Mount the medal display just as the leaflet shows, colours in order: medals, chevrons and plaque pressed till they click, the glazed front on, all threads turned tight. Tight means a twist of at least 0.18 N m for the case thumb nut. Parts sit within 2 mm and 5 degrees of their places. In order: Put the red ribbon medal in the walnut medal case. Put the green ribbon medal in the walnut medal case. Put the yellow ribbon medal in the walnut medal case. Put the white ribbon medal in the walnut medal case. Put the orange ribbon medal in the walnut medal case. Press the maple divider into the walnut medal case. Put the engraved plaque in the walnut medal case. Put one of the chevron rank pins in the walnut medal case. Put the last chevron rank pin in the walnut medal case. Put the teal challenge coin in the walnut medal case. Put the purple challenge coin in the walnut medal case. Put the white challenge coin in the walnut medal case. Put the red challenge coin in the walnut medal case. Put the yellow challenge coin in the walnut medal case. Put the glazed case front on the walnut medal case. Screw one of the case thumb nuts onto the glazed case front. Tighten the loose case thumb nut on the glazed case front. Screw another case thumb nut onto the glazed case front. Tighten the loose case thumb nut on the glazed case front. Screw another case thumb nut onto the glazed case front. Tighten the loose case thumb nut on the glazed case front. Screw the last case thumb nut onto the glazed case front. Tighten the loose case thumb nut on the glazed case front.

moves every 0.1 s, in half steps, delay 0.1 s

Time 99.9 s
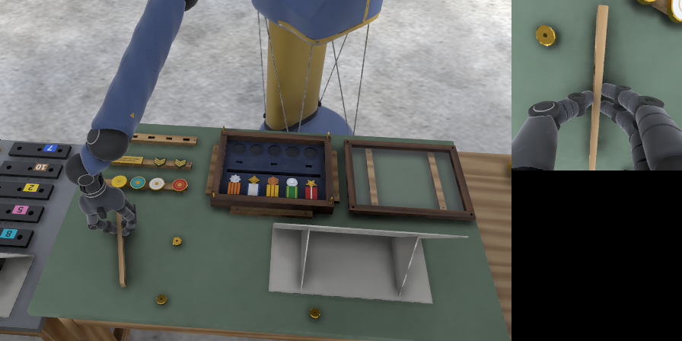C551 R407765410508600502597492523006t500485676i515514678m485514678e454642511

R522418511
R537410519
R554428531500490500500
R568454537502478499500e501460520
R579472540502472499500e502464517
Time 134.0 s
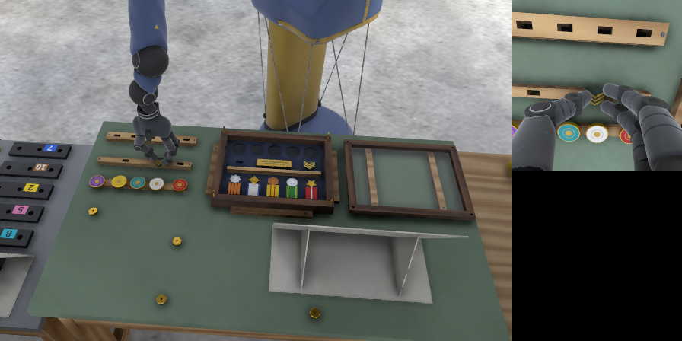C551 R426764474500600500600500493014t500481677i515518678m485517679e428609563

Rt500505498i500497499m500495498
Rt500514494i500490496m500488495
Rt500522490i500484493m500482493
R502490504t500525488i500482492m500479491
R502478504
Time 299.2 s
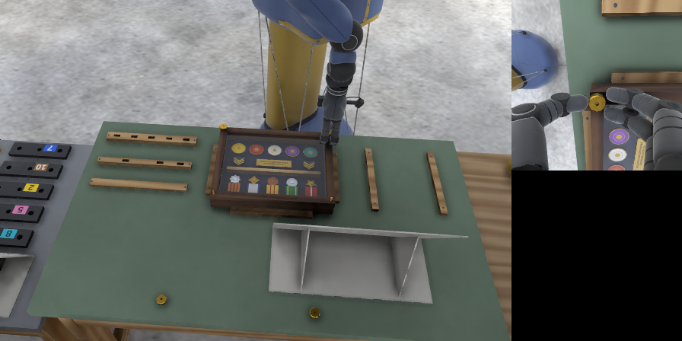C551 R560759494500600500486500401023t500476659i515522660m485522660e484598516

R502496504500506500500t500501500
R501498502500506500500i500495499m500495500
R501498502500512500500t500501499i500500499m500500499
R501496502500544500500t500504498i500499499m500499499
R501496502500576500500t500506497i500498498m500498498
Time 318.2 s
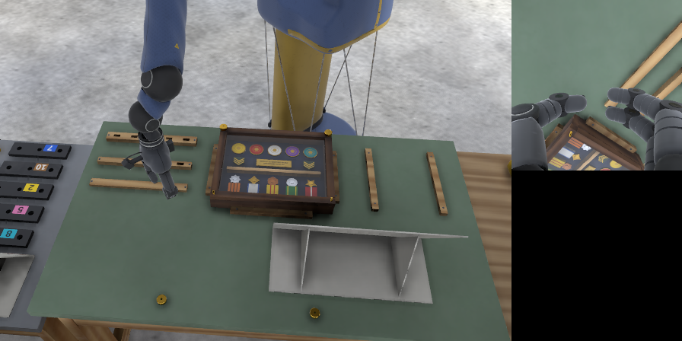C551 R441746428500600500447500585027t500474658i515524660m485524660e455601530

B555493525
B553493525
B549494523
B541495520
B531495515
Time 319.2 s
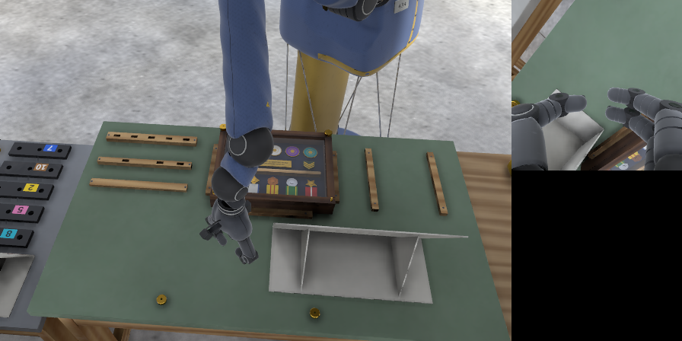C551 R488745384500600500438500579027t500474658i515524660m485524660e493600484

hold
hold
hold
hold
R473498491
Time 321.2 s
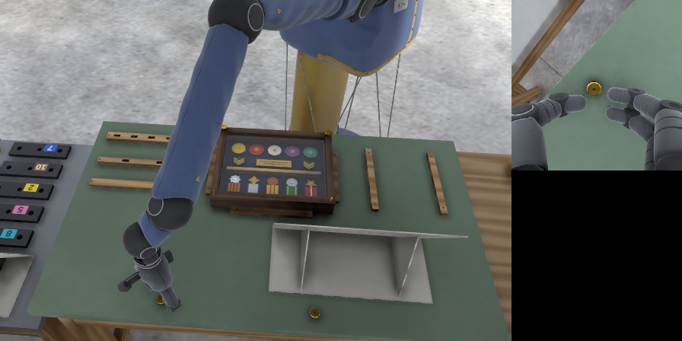C551 R443766363500600501438499578027t500474658i515524660m485524660e492634463

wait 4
R503494501
hold
hold
hold
R496508497499500498500
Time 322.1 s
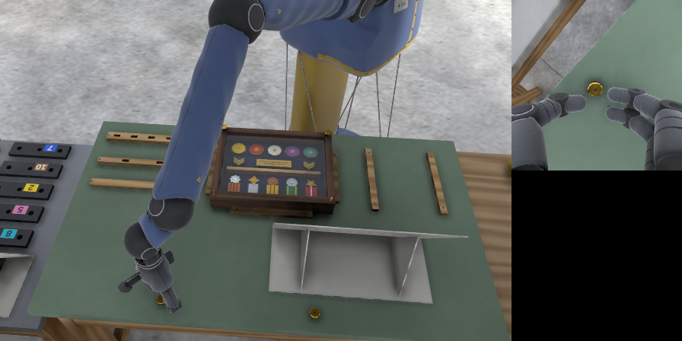C551 R444765363500600500438500579027t500474658i515524660m485524660e492634463

R492520493
R495530494
R496528497
R498520501
R502510504
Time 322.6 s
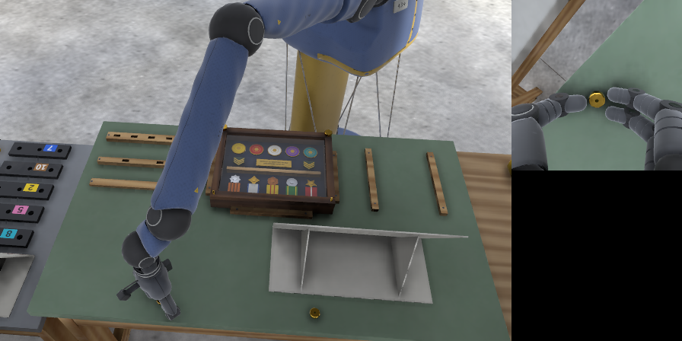C551 R442772360500600501438500579027t500474658i515524660m485524660e492641460

R503502505
hold
R502498504
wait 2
R502500504
R502502504
hold
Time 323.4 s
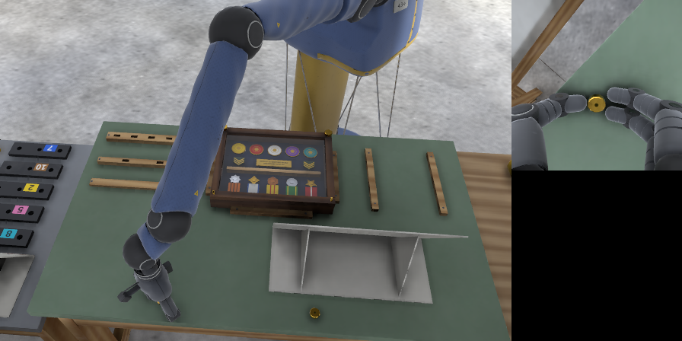C551 R442774360500600500438500579027t500474658i515524660m485524660e492642460

Ri500500501
Rt500500501
hold
Rt500504501i500496501m500496501
R502500504t500505500m500495500
Ri500495500m500495500
Rt500503500i500495500m500495500
R501498506t500503500i500495500m500496500
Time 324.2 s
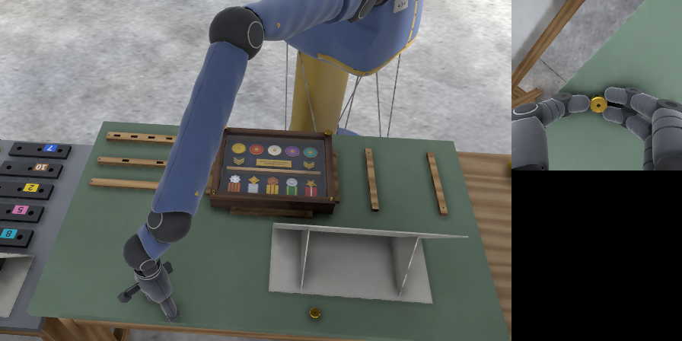C551 R442774360500600500438500579018t500479658i515520660m485519660e492642460

Rt500499500i500501500m500499500
Rt500501498i500500499m500499498
Rt500503498i500499499m500497498
Rt500504498i500498499
Rt500503499
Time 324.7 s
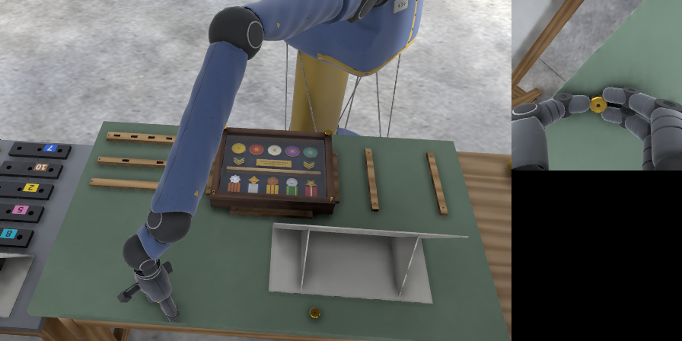C551 R442774360500600500438500579015t500480657i515517659m485518659e492642460

R502496504t500501499i500499500m500498499
Rt500502499i500498500m500497499
R502490504m500497500
R502482504
R502462504t500503499m500496499
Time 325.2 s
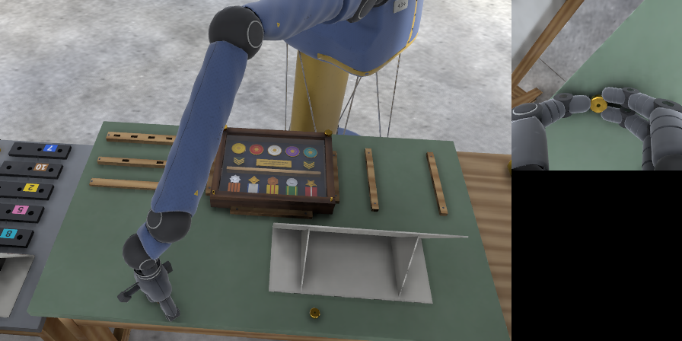C551 R442773360500600500438500579014t500480657i515516659m485517660e492642460

R502442504
R502416504500492500500i500498500
R502396504500484500500e518466500
R504388503500480500500t500504499m500496498
R502390504500480500500i500498499
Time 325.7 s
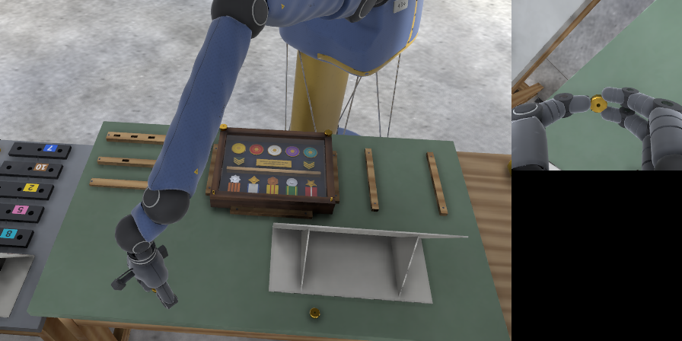C551 R442753360500600499432501573014t500480657i515516660m485517660e494630463

R502390504502480499500
R501390502502480499500
R501390502500482500500
R501388502500482500500i500497499m500495498
R500388504502480499500
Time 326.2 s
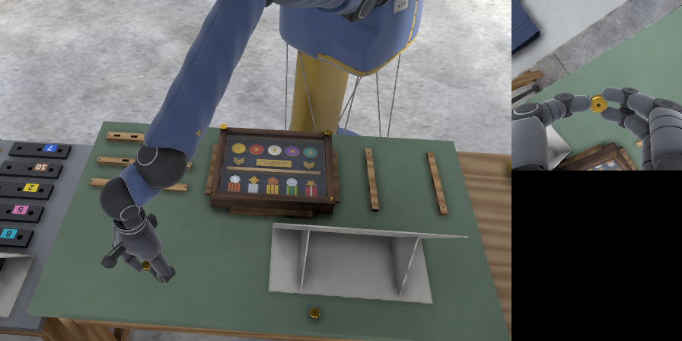C551 R442723360500600499420500560013t500481658i515516660m485517660e501613466

R503390505502480499500
R514394511500480500500t500504499m500495498
R525400519500480500500
R550418535499482498500t500505498i500497498m500494498
R572442548499482498500i500496498
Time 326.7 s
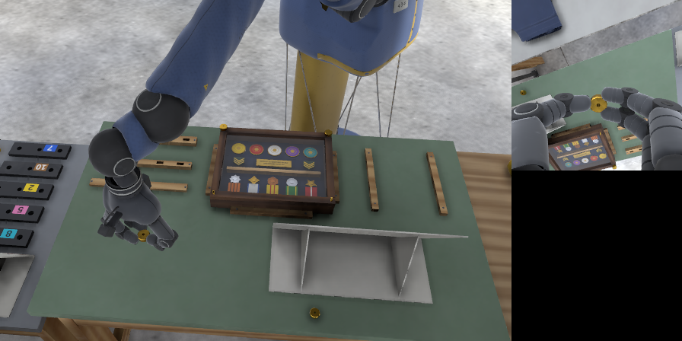C551 R446695363500600500410500543013t500481658i515516660m485517660e510598471

R584468558502480499500e520442544
R589488560502480499500
R589498560502480499500
R589498560502480499500
R590496562502482499500
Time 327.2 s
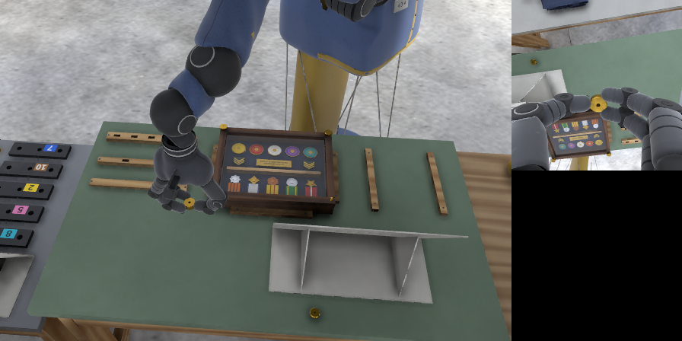C551 R470690379499600499403500525013t500481658i515515659m485516660e517577488

R592494561501482497500i500498499
R592494561501480497500e500472545
R590496562501480497500e477484548
R590498562501480497500e457498547
R589496560502480499500e444506544
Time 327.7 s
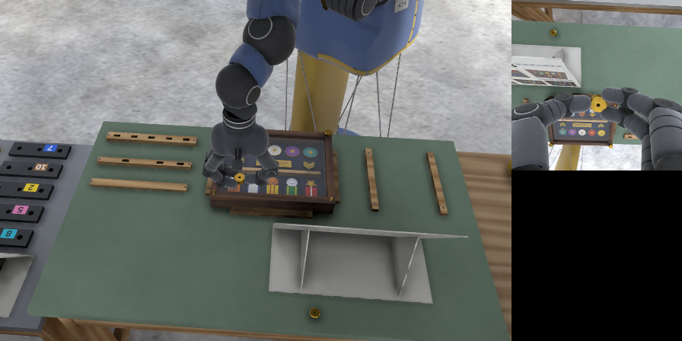C551 R495690395500600499400500507013t500481658i515515659m485516660e520565505

R589496560502482499500e445512537
R592496561502482499500e450514530
R594498560502480499500e447522525
R592498561502480499500e434534516
R592498561504480498500e423550503
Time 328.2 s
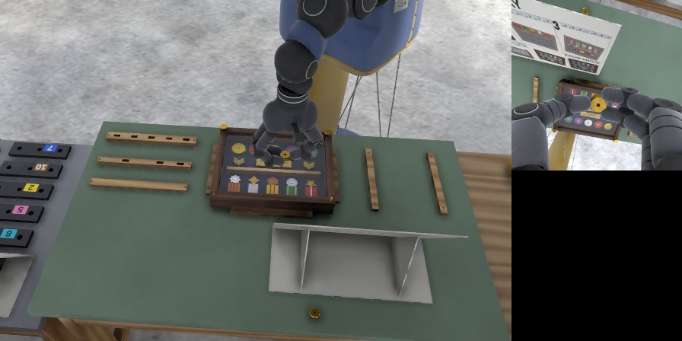C551 R520690411499600499401499488013t500481658i515516659m485516660e506566520

R589496560504480498500e419562492
R591500559504482498500e421574478
R591506559502482499500e441564472
R585526556502480499500e468544469
R575550549504480498500
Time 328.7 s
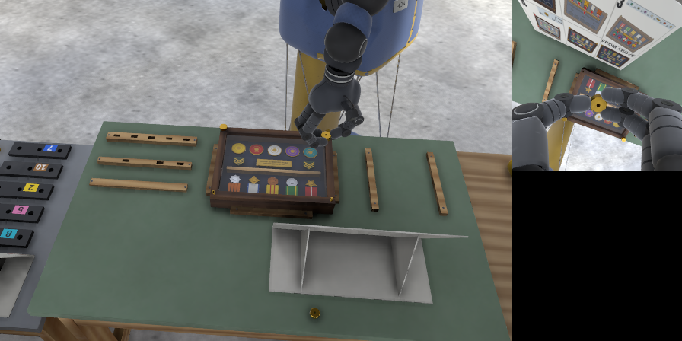C551 R544692427500600498405499470013t500481658i515516659m485516660e486580520

R551576534504480498500
R524594517501480497500
R509604509501480497500
R503604505499482498500
R502602504499482498500
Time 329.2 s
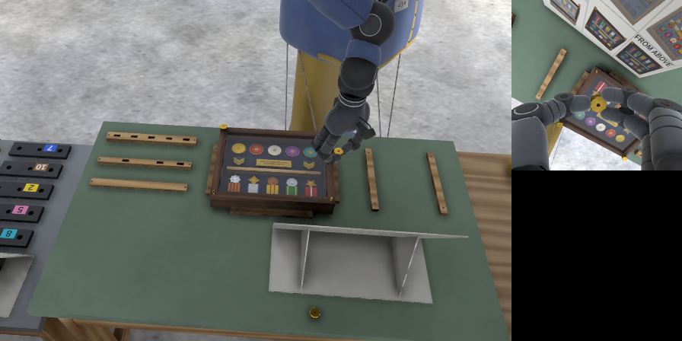C551 R554716433500600500412500452013t500481658i515516659m485516660e482590509

R502602504499480498500e494544449
R500602504498480501500e508532449
R500598504498482501500e506538450
R500582504499482498500e499542458
R499560503497482499500
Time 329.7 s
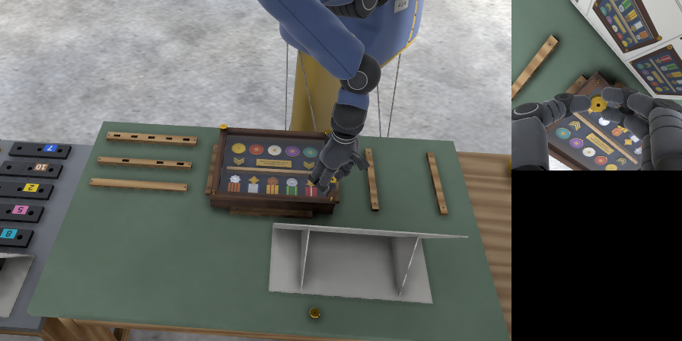C551 R554745433500600501422500437013t500481658i515516659m485516660e482602494

R497538504497488499500
R500520504
R502508504
hold
hold
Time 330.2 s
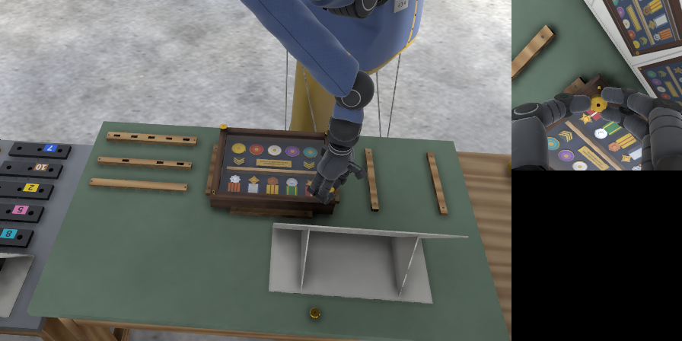C551 R554753433501600500427500431013t500481658i515516659m485516660e482607490

R499496503
hold
hold
R499496503
hold
R499496503
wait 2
R510504493500474500500
R518510486500452500500
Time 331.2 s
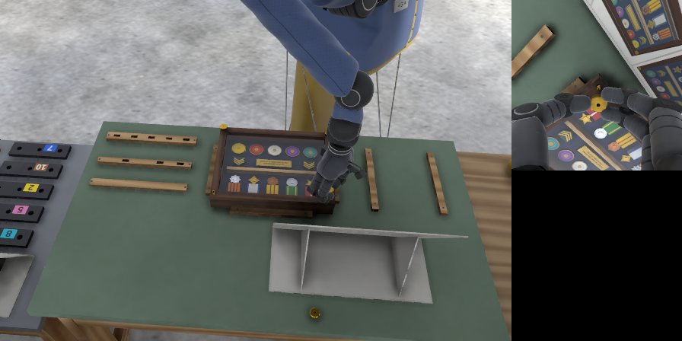C551 R554753433500600500429500429013t500481658i515516659m485516660e482607490

R512510489500466500500
R504504498
R500502504
R500502504
R501504502
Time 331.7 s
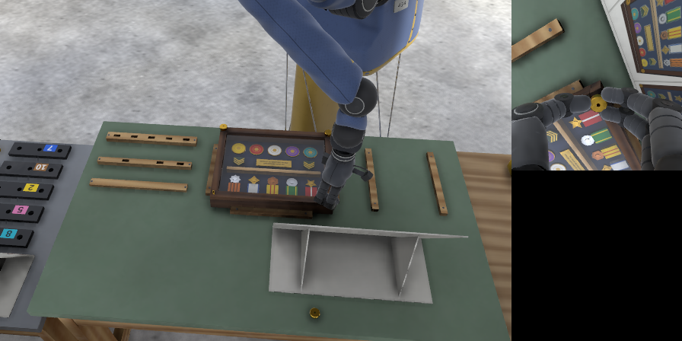C551 R556756431500600500445500417013t500481658i515516659m485516660e484609486

R501504502
hold
Rt500504499i500499501m500495497
Rt500503499
Ri500499500
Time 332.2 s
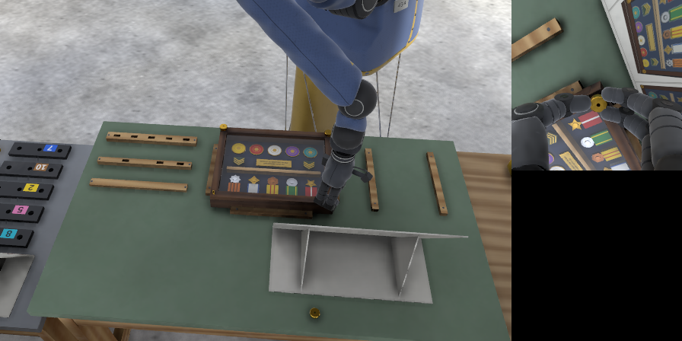C551 R556757430500600500445500417013t500481659i515516660m485516660e484609485

R501498502m500496498
R499504503t500503499
R500510504500504500500
R502506504500508500500
R501500502500514500500
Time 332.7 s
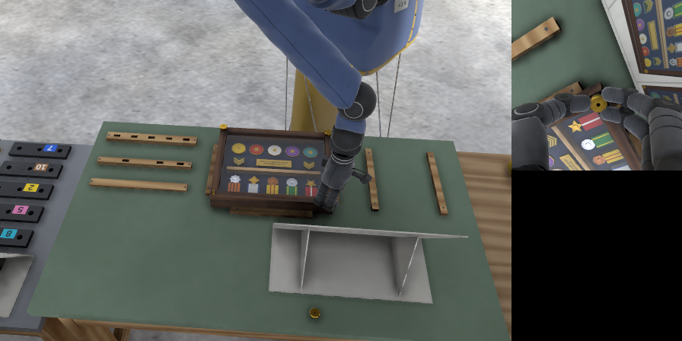C551 R556759431500600500443500418013t500481659i515516660m485517660e484610484

R501496502498544501500
R501496502498578501500t500504498m500495497
R500498500500592500500i500498499
R500498500501594502500
R500496500501594502500
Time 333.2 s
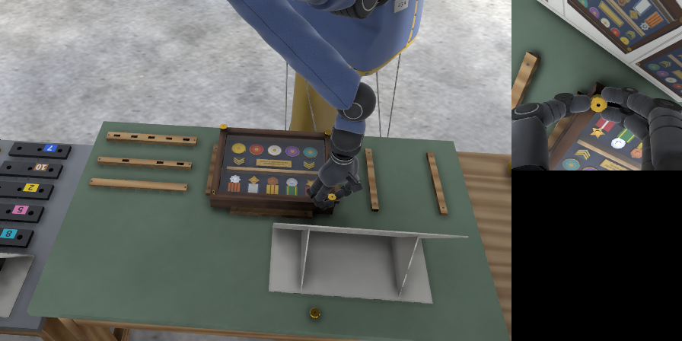C551 R556759430501600500406500465013t500481659i515516660m485517660e481614484

R500496500500594500500
R498496501500594500500m500494497
R498496501500594500500
R498496501501592502500
R498496501501594502500
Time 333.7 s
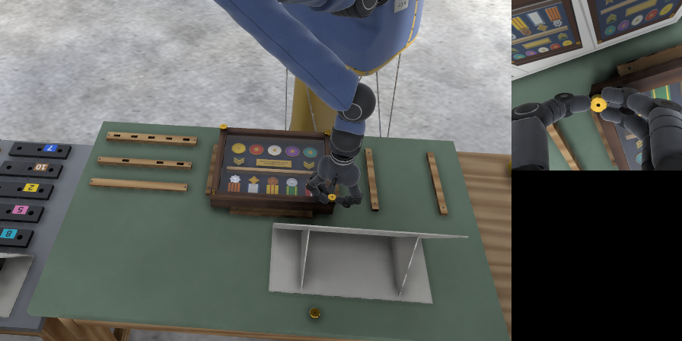C551 R556759430501600500414501552013t500481659i515516660m485516660e478619484

R496496502500594500500
R497496504500594500500
R497496504501594502500
R497496504501594502500
R497496504500594500500
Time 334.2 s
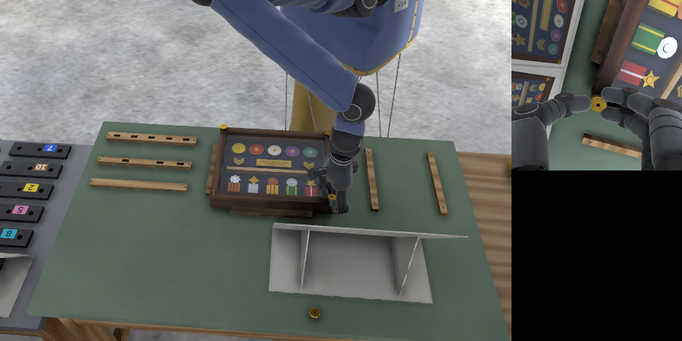C551 R555759430500600500488500599013t500481659i515516660m485516660e476623484

R498496505500594500500
R498496505500594500500
R498496505500594500500
R498496505500592500500m500495498
R500496504500592500500
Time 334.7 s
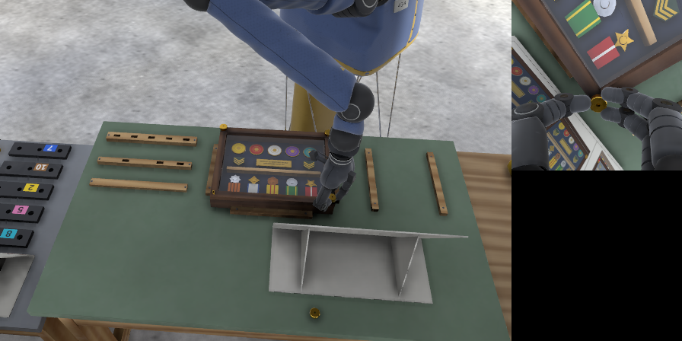C551 R555759430500600500571500571013t500480659i515516660m485516660e473626485

R501496506500594500500
R501496506500594500500
R501496506502594499500
R501496506502594499500
R503496505500594500500
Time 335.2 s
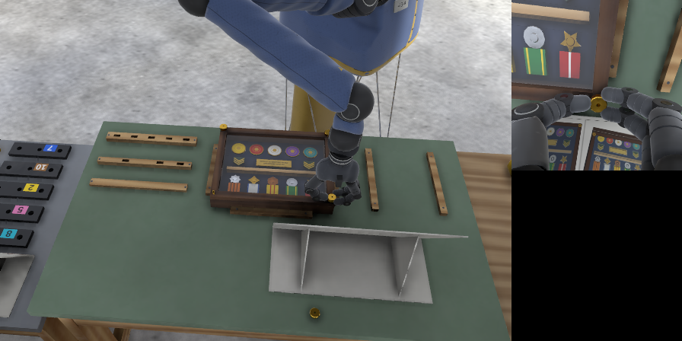C551 R555759431501600500599499488013t500481659i515516660m485517660e472630485

R503496505501594502500
R503496505501594502500e493524495
R505496504500594500500
R504496503500594500500
R504496503500594500500
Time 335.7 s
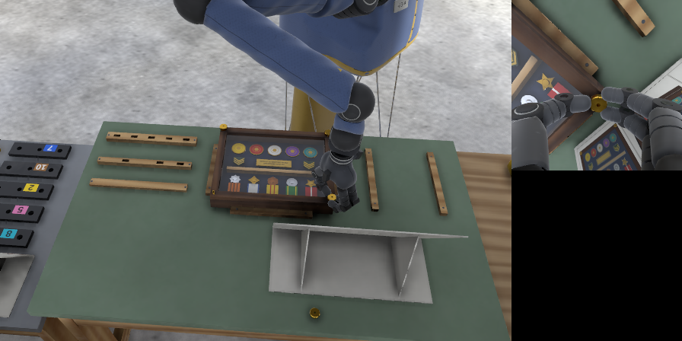C551 R555759431500600500552500414013t500481659i515516660m485517660e470634485

R504496503500594500500
R504496503500590500500m500495498
R503496501500560500500
R501496502500524500500
hold
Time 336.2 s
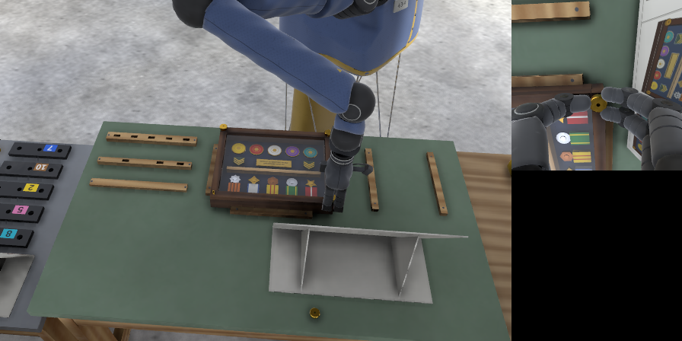C551 R556759431501600500482500402013t500481659i515516660m485517660e469637484

Rt500503498i500499499m500496498
Rm500497498
R501494502500496500500t500501500i500499500m500498500
R501494502500492500500t500499500i500501500m500501500
R499494503498464501500t500498500i500502500m500502500
R499494503498428501500t500497500i500503500m500503500
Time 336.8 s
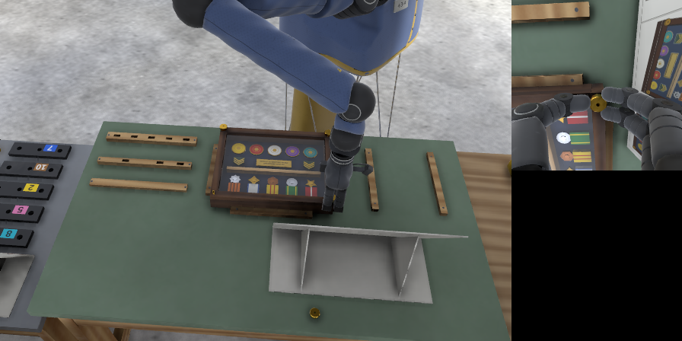C551 R556759431501600500484500401015t500480659i515516660m485517661e469637484

R500496504500412500500t500496500i500504500m500504500
R499498503500408500500i500504500m500504500
R499498503500408500500
R497496504500408500500t500500499i500502500
R497496504500408500500
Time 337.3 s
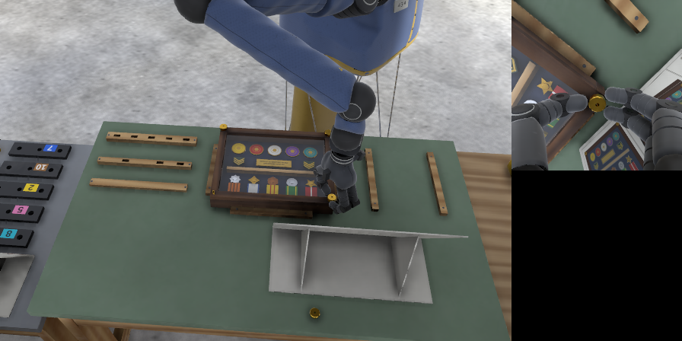C551 R556759431500600500560500420024t500475659i515521660m485522661e470634484

R499496503499408498500
R501496502499406498500e501496502
R499496503500408500500
R498498501500408500500t500501500
R500498500498408501500
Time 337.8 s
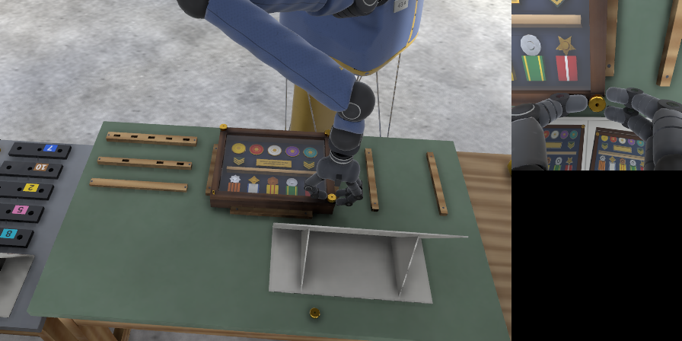C551 R555759431500600500600500496025t500475658i515522660m485523661e471631485

R501496502497408499500
R499496503499408498500
R499496503500408500500
R501498502500408500500
R503498501499408498500
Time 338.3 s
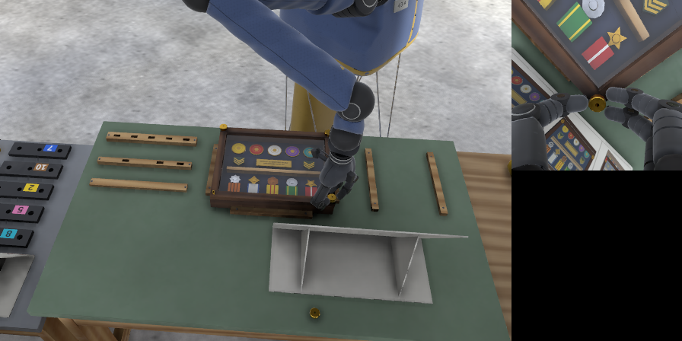C551 R555759430500600500566500575024t500476658i515522660m485523661e473627485

R501496502499408498500
R501496502500408500500
R501496502498406501500
R501496502497406499500
R501496502499408498500
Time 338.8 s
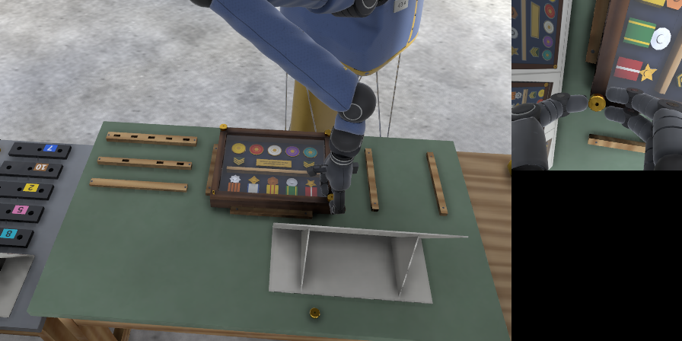C551 R555759430500600500482500598024t500476658i515522660m485523661e476623484

R502498504500408500500
R502498504500408500500
R502496504499408498500
R502496504499408498500
R502496504499408498500
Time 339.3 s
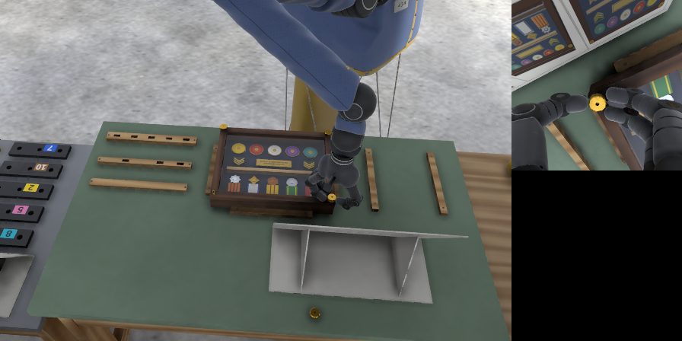C551 R556759430500600500412500548024t500476658i515522660m485523661e478618484

R500496504500408500500e505494497
R499498503500408500500
R501498502499408498500
R502496504499408498500
R500496504500408500500
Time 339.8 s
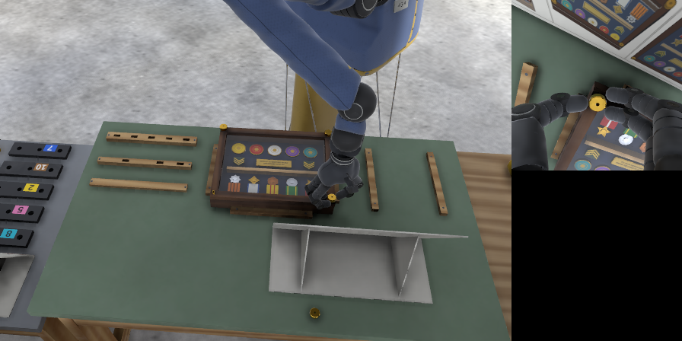C551 R556759430500600500408500462024t500476658i515522660m485523661e481615484

R500496504500410500500
R500496504499440498500
R500496504499478498500
hold
hold
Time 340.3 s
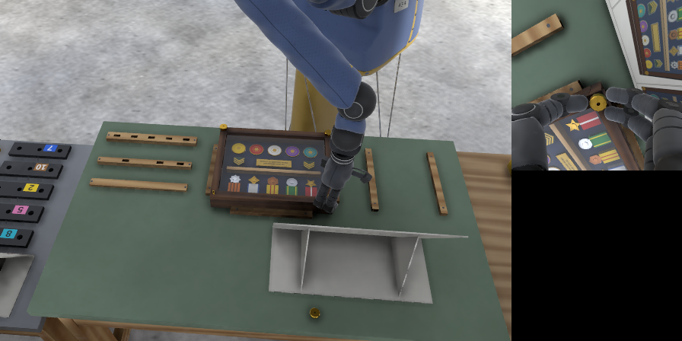C551 R556759431500600500448500415024t500476658i515522660m485523661e484611484

Rt500505500i500495499m500494499
R500498500500504500500
R500498500500506500500i500495500m500495500
R499496503498512501500t500500499i500500499m500500499
R499496503498544501500t500502498i500499499m500499499
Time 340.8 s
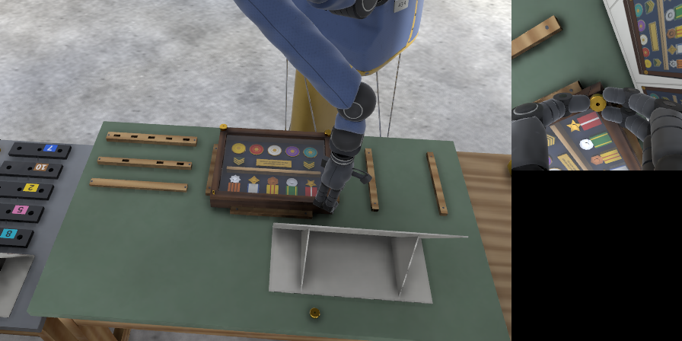C551 R556759430500600500445500417017t500479659i515518660m485518661e483611484

R501498502500576500500t500505497i500498498m500497498
R500498500500590500500i500497499m500496498
R500498500500592500500t500505498i500496499m500495498
R498498501501592502500m500496499
R498496501501592502500
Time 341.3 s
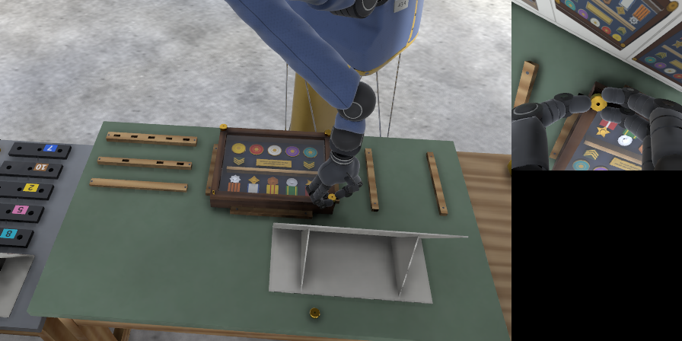C551 R556759430501600500403501476013t500481657i515516659m485516659e481615485

R498496501500592500500t500505498
R498498501500592500500t500506498i500496499m500496499
R496498502500594500500
R498498501501592502500
R497498504501592502500
